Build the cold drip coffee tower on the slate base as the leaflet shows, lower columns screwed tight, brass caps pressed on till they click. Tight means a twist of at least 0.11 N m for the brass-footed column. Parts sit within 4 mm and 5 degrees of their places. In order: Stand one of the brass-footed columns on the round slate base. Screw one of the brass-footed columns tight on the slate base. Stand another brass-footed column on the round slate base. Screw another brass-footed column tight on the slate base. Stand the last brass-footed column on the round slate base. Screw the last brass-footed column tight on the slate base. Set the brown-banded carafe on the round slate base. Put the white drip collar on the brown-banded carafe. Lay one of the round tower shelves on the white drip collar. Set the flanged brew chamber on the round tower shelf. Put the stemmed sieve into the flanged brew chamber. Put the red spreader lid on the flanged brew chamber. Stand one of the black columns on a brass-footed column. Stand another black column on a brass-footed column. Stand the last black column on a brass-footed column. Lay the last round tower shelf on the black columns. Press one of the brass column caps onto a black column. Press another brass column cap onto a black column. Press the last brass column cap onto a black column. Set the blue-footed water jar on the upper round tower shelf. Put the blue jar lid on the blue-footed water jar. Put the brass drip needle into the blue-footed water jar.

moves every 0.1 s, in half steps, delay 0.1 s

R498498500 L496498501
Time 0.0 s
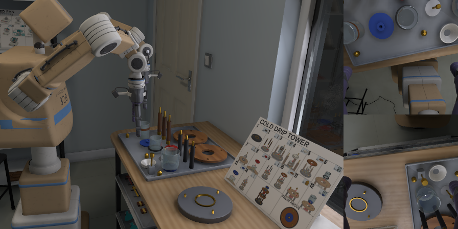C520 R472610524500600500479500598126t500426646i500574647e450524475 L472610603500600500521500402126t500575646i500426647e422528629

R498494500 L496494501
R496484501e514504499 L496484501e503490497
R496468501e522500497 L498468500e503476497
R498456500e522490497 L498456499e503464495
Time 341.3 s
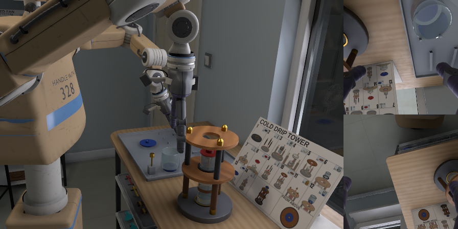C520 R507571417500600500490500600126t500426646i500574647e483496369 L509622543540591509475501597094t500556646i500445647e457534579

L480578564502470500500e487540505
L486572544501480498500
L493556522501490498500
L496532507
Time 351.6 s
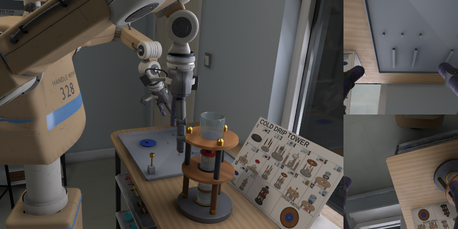C520 R506571417500600500490500600126t500426646i500574647e483496369 L502617568537591521451500587099t500558646i500443647e443529588

L458556584502470500500e461532519
L458556584502470500500e459540518
L456558584500468498500e463532511
L456558584500468498500e473522508
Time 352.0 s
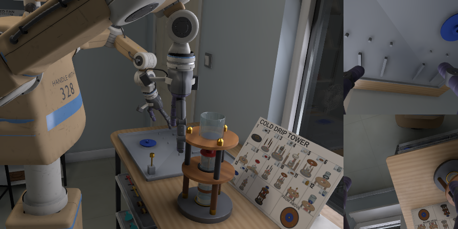C520 R506571417500600500490500600126t500426646i500574647e483496369 L494630585531591529433500574099t500558646i500443647e435536592

L458556584501468498500e482522504
L460556583502470500500e486528503
L458556584500470500500e492530500
L458560582500470500500e501534496
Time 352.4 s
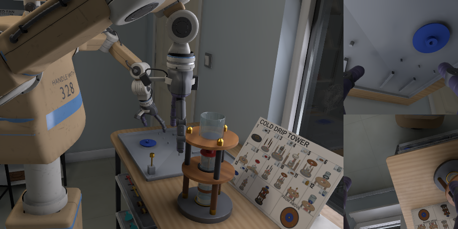C520 R506571417500600500490500600126t500426646i500574647e483496369 L485642603524591535418500557099t500558646i500443647e430541593

L462560575500472498500e512536491
L475558549500480498500e523534486
L485552524
L495530503502496500500
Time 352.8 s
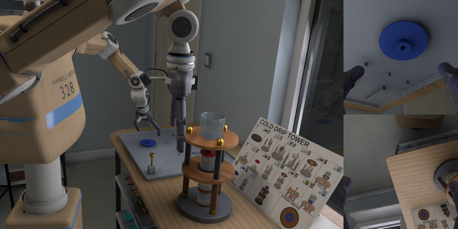C520 R506571417500600500490500600126t500426646i500574647e483496369 L478655619517591538408500540099t500558646i500443647e431547592

hold
L499496496
hold
L498500499
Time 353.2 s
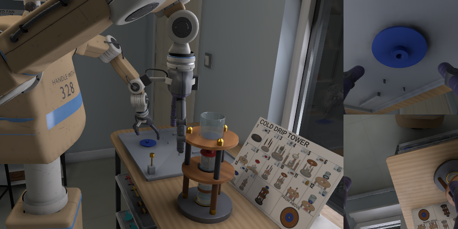C520 R506571417500600500490500600126t500426646i500574647e483496368 L477660620516590539408500539099t500558646i500443647e433550591

L497516497500502498500
L497534497
L498542499
L500536498
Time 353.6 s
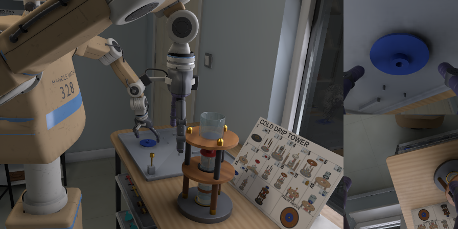C520 R506571417500600500490500600126t500426646i500574647e483496369 L477665620517591539408501539099t500558646i500443647e434552590

L499520496
hold
Lt500492500i500505500
Lt500486500i500512500
hold
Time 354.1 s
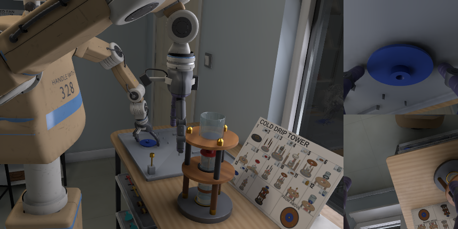C520 R506571417500600500490500600126t500426646i500574647e483496369 L477669620518590539408501539098t500557646i500443647e436557587

Li500513500
Lt500499500i500501500
Lt500501501i500507501
Lt500496501i500514500
Lt500492501i500518500
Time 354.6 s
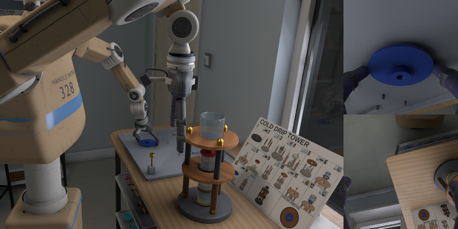C520 R506571417500600500490500600126t500426646i500574647e483496369 L477669620517590539408501539083t500550646i500451646e436557587

Lt500491500i500516499
Lt500487499i500519498
Lt500486499
hold
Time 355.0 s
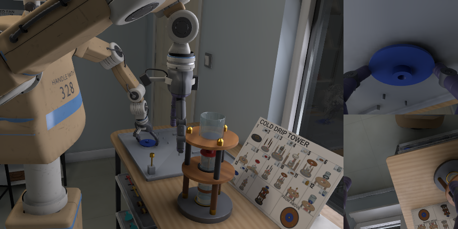C520 R506571417500600500490500600126t500426646i500574647e483496369 L478669620518590539408501539080t500550646i500453646e436557587

Lt500488500i500519499
L498494499
L499472496
L502444489500504500500
L511422467500512500500
L522414444500522500500
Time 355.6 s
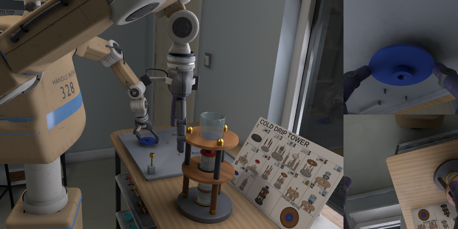C520 R507571417500600500490500600126t500426646i500574647e483496369 L478662618518590539409501541080t500550646i500453646e432550591

L532418425500530500500
L538426417500532500500e497466507
L541430412500534500500e507470503
L541432410500536502500
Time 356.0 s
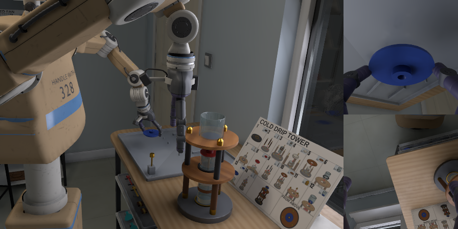C520 R506571417500600500490500600126t500426646i500574647e483496369 L485646603526590534419501559080t500550646i500453646e429542593

L539432413500536502500
L541432410500536500500
L539432411500534500500
L539432411500534500500
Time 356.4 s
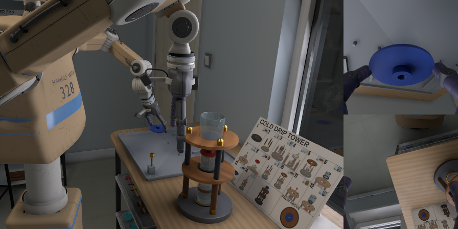C520 R507571417500600500490500600126t500426646i500574647e483496369 L493635588533590528434501575080t500550646i500453646e431539593

L539432413500534500500e544472486
L539432413500534502500e553470479
L541432412500534502500e553466473
L539434413500534500500e551464472
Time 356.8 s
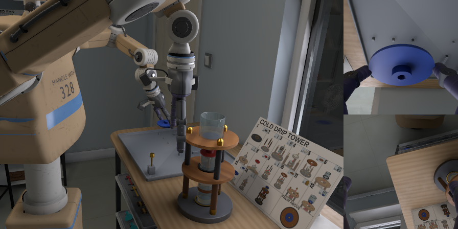C520 R507571417500600500490500600126t500426646i500574647e483496369 L501621570538590519455500589080t500550646i500453646e439534590

L541432410500536500500e548462470
L537434413500536500500
L541430410500536500500
L539432413500534500500
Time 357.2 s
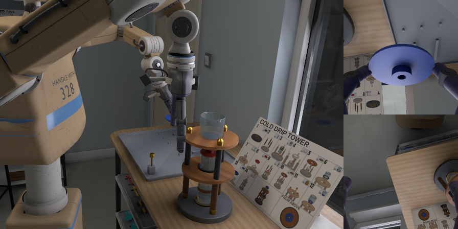C520 R507571417500600500490500600126t500426646i500574647e483496369 L510608552542590509478500598080t500550646i500453646e449527584

L540434415500534500500
L539432413500534500500
L539430411500536500500
L539432411500536500500e539460446
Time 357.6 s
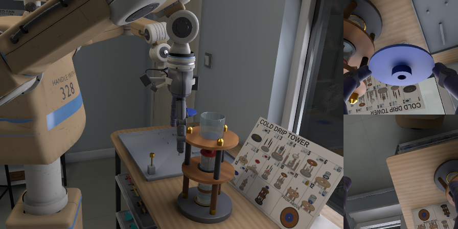C520 R507571417500600500490500600126t500426646i500574647e483496369 L518595535543590499502500600080t500550646i500453647e458520576

L539434411500536500500e536460442
L541436410498534500500
L542448408498536500500
L542462408500538500500
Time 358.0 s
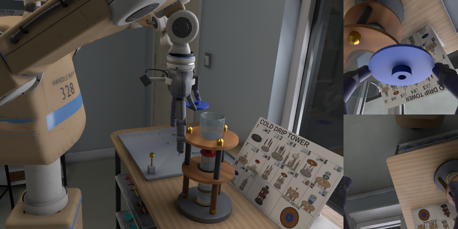C520 R507571417500600500490500600126t500426646i500574647e483496369 L527582516541591489527500596080t500550646i500453646e465512565

L541474412500536498500
L535484422500532498500
L522506445500522498500
L511524469500512498500
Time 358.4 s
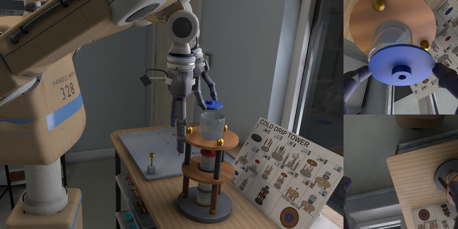C520 R507571416500600500490500600126t500426646i500574647e483496369 L536577498536591479550500587080t500550646i500453646e472509551

L502524489
hold
hold
hold
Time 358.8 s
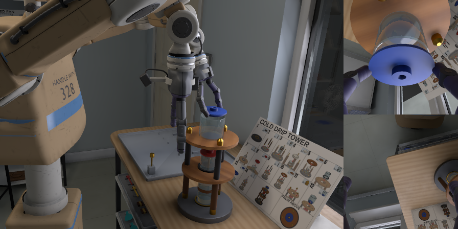C520 R507571416500600500490500600126t500426646i500574647e483496369 L538581494535591477555500584080t500550646i500453646e474512548

hold
L496502501
L496506499
L496508499
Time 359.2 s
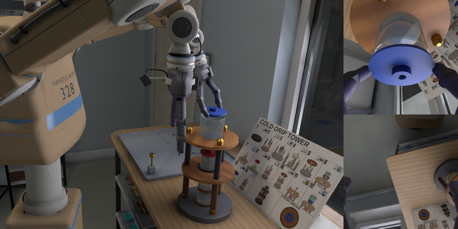C520 R507571416500600500490500600126t500426646i500574647e483496369 L537581494536590477555500584080t500550646i500453646e474512549

L496508499
L496508501
L496506501
L498506500
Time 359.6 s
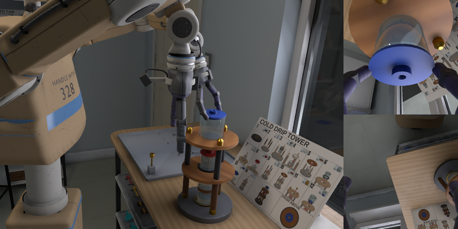C520 R507571416500600500490500600126t500426646i500574647e483496369 L537584494536590477555500584080t500550646i500453646e474514549

L498506500
L496504499
hold
hold
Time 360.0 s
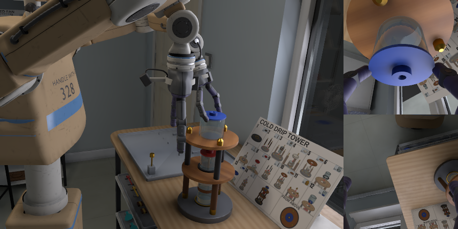C520 R507571416500600500490500600126t500426646i500574647e483496369 L537585494536590477555500584080t500550646i500453646e475514549

hold
L498498500t500491500i500513499
L498496500t500497500i500504500
Lt500501500i500499500
Lt500504500i500497500
Lt500505500i500494500
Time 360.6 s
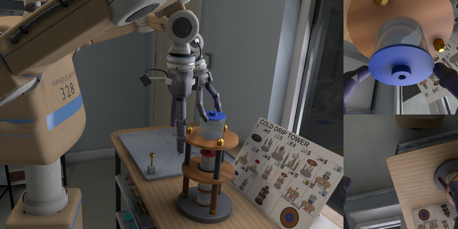C520 R507571416500600500490500600126t500426646i500574647e483496369 L537585494536591477555500584083t500551646i500451646e475514549

Lt500506500i500493500
Lt500502500i500496500
hold
L496494501t500502500i500497500
L494474501500502500500t500502500
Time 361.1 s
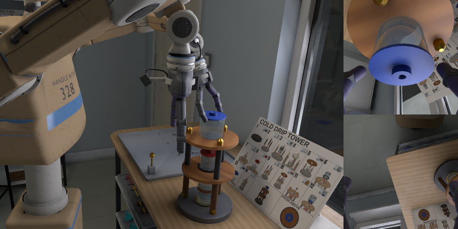C520 R507571416500600500490500600126t500426646i500574647e483496369 L537585494536590477555500584094t500556646i500446647e475514549

L491456504500504500500t500491500i500506500e490472500
L483462514500510500500t500486500i500512500
L473484527500518500500i500512500
L461518542500530500500t500494500i500512500
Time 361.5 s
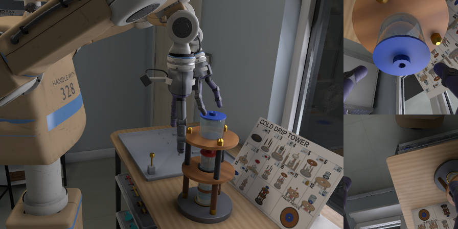C520 R507571416500600500490500600126t500426646i500574647e483496369 L536579495535590475558500582083t500549646i500449647e472510550

L451544555500540500500i500512500
L443560563500546500500t500497500i500512500
L443564563498546500500t500494500i500512500
L442566561500544502500t500489500i500512500
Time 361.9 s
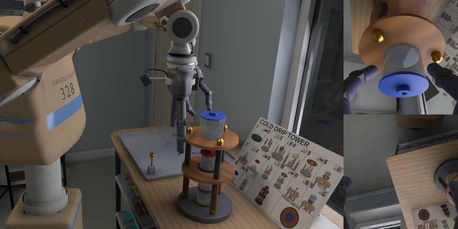C520 R507571416500600500490500600126t500426646i500574647e483496369 L527587505528590467577499564063t500543646i500464647e467515564

L440568559500546502500t500488500i500505500
L442568559500546500500t500488500i500505500
L440570559500546500500t500498499i500505499
L442568559500546500500t500496498i500512497
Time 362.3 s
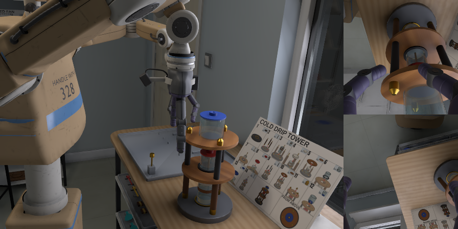C520 R506571417500600500490500600126t500426646i500574647e483496369 L515601518516590460593500537040t500530646i500473647e459523575

L442568561500546500500t500497499i500503499e484520518
L444568558502546500500t500492499i500505498
L444566558502546500500t500498501i500495502
L442570559502546500500i500501500
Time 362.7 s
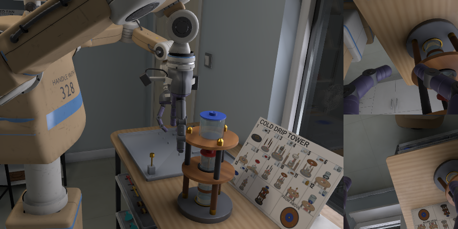C520 R507571417500600500490500600126t500426646i500574647e483496369 L503615530502590457600500505028t500525645i500480645e455528580

L444568558500544500500i500495502e502532501
L445570556502544500500e503544497
L450568549502540500500e509544494
L463562533502528500500e512538489
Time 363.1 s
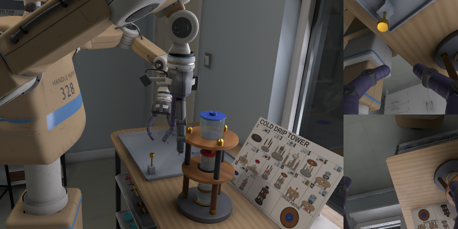C520 R506571417500600500490500600126t500426646i500574647e483496369 L492631543489590458596500473031t500524646i500477646e454535581

L479552515502514500500
L493530504502506500500
hold
hold
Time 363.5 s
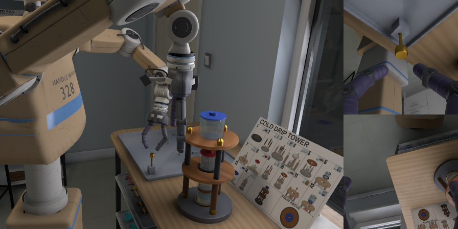C520 R507571417500600500490500600126t500426646i500574647e483496369 L487642548483590461592500460032t500525646i500476647e455541580

hold
L497496497
L497498497
L499512496499500502500
L500528498499500504500
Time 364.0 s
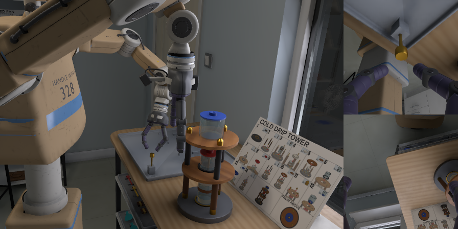C520 R506571417500600500490500600126t500426646i500574647e483496369 L487642548483591461592500460032t500525646i500476647e455541580

L498534499
L498528499t500496500i500505500
L498516499
L497506497t500496500i500505500
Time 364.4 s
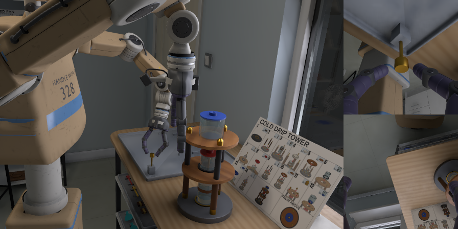C520 R507571417500600500490500600126t500426646i500574647e483496369 L487648548481590461592502460031t500524646i500476647e458545577

Lt500496500i500505500
Lt500496500i500505500
Lt500496501i500505500
Lt500496501i500506500
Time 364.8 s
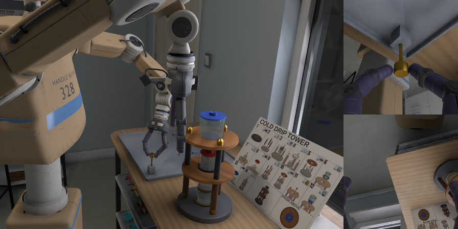C520 R506571417500600500490500600126t500426646i500574647e483496369 L487650548481590461592502460019t500518646i500483647e458546576

Lt500496498i500508497
Lt500486493i500523489
L497496497t500476487i500535479
Lt500474486i500537477
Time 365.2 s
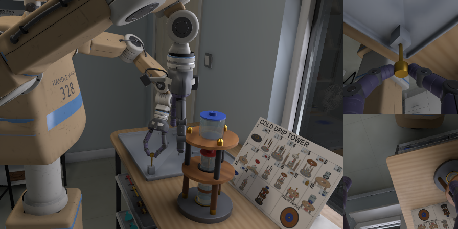C520 R507571417500600500490500600126t500426646i500574647e483496369 L487649548481590461592502460014t500516646i500486646e458546576

Lt500474486i500537477
hold
hold
L497470497
L499442496
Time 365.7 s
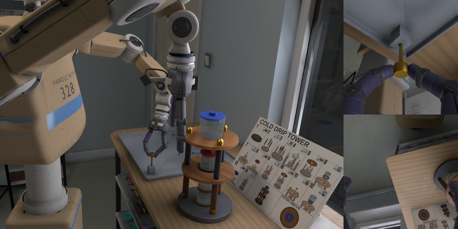C520 R507571417500600500490500600126t500426646i500574647e483496369 L487649547481590461592502460013t500515645i500486646e458546576

L503414493500498500500
L507400488500494500500
L517394475500488500500
L526400463500482500500
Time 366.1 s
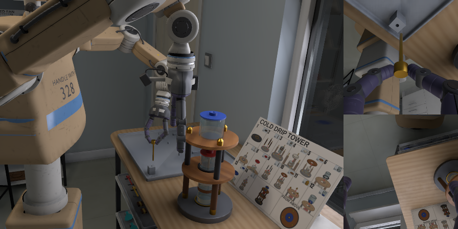C520 R506571417500600500490500600126t500426646i500574647e483496369 L489629545484590460594501465013t500515645i500486646e454534581

L537408454500476500500
L541410449500472500500
L543412447499472502500
L543412447498472500500
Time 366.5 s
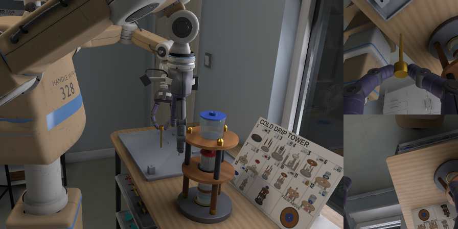C520 R507571417500600500490500600126t500426646i500574647e483496369 L497613537491591459598501481013t500515645i500486646e453529582

L543412449500474500500e519458477
L543410449500474500500
L543410447500472500500
L543410447500470500500
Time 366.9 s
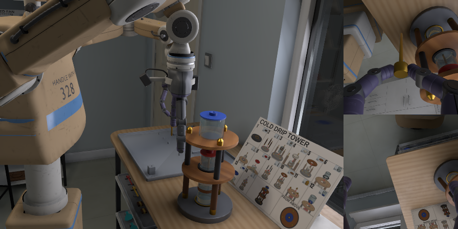C520 R507571417500600500490500600126t500426646i500574647e483496369 L506595527499591458600501500013t500515645i500486646e456521578

L543410447500472500500
L543410447500472498500
L543412447500472498500
L543414449500472500500
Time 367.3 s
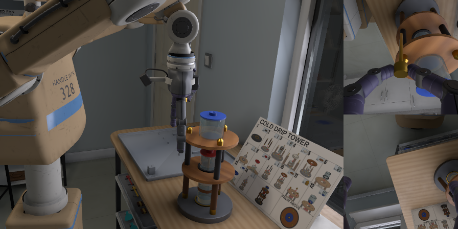C520 R507571417500600500490500600126t500426646i500574647e483496369 L516577517508591458598500520013t500515645i500486646e460513571

L543416447500472500500e524448435
L544416444500472500500e520442428
L548422441500470498500e522450419
L551430439500466498500e522456409
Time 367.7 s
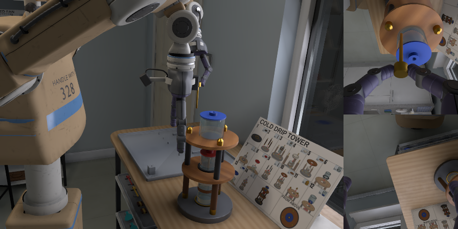C520 R507571417500600500490500600126t500426646i500574647e483496369 L526560506516591461592501539013t500515645i500486646e464503559

L548452443501468498500e519468413
L540474452501472498500e518484428
L524504470500482498500
L511526485500490498500
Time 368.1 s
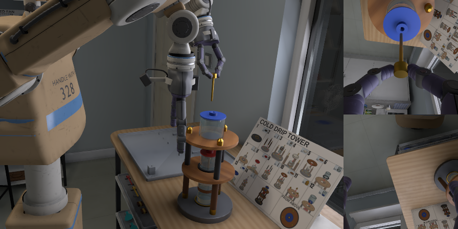C520 R507571416500600500490500600126t500426646i500574647e483496369 L537553495524591466581500559013t500515645i500486646e469496541

L501522496
L498510500
hold
hold
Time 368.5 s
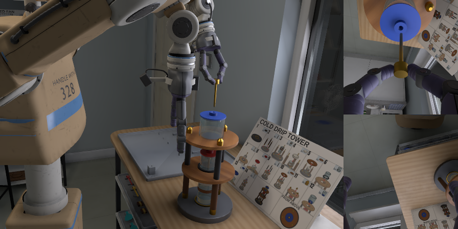C520 R507571417500600500490500600126t500426646i500574647e483496369 L538557494525591466580500560013t500515645i500486646e470498542

hold
hold
L494498501
L495498503
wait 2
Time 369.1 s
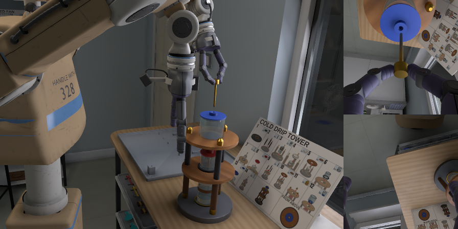C520 R507571416500600500490500600126t500426646i500574647e483496369 L538557494526591466580500560013t500515645i500486646e470498543

hold
L496500499499500502500
L496504499499500504500
L498510500499500504500
L498510500
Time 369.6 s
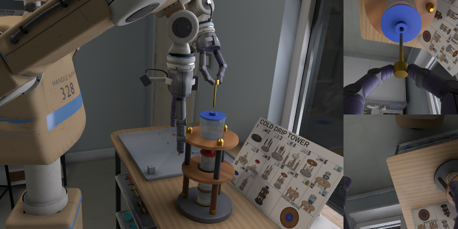C520 R507571416500600500490500600126t500426646i500574647e483496369 L538557494524591466580502560013t500515645i500486646e470499542

L496510499
L494510499
L494510499
L496508501
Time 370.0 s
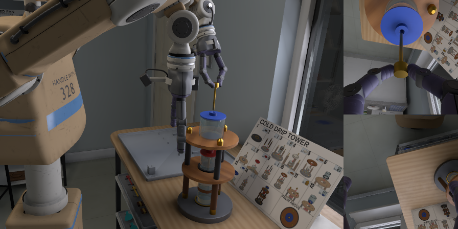C520 R507571416500600500490500600126t500426646i500574647e483496369 L538560494523591465580502560013t500515645i500486646e471500542

L496508501
L496510501
L496510499
L496510499
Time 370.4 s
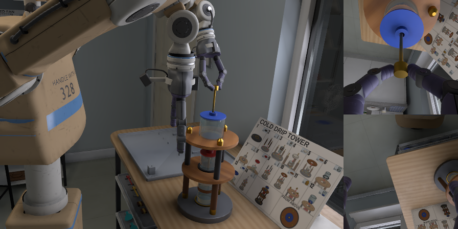C520 R507571416500600500490500600126t500426646i500574647e483496369 L538562494523591465580502560013t500515645i500486646e471501543

L496508499
hold
hold
hold
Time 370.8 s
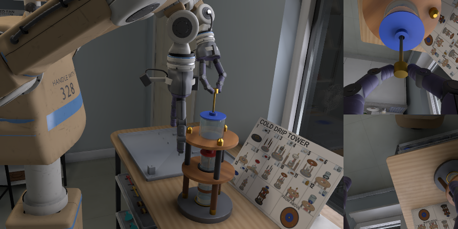C520 R507571416500600500490500600126t500426646i500574647e483496369 L538564494523591465580502560013t500515645i500486646e472503544

L496512499
L496528499
L496540501
L496540501
L496540501
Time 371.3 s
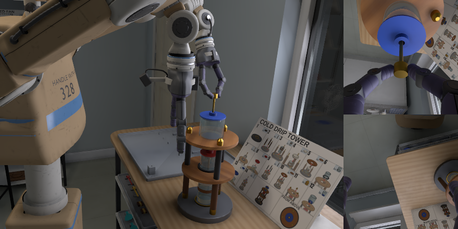C520 R507571416500600500490500600126t500426646i500574647e483496369 L538569494523591465580502560013t500515645i500486646e472505545

L496538501
L496536501
L498530500
L496516499
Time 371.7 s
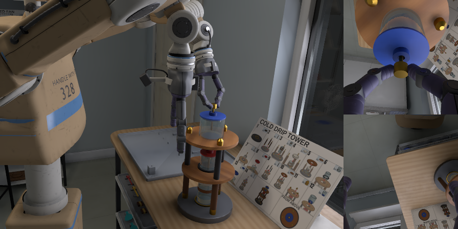C520 R507571416500600500490500600126t500426646i500574647e483496369 L538578494523591465580502560013t500515645i500486646e474510547

L496504499
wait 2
Lt500480491i500529485
L496496501t500493497i500511496
Lt500501500i500499500
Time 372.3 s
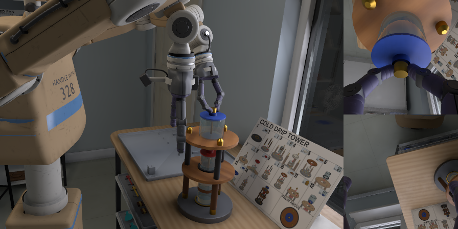C520 R507571416500600500490500600126t500426646i500574647e483496369 L538580494523591465580502560013t500515645i500486646e474512548

Lt500503500i500497500
L496496499t500504500i500496500
hold
Li500497500
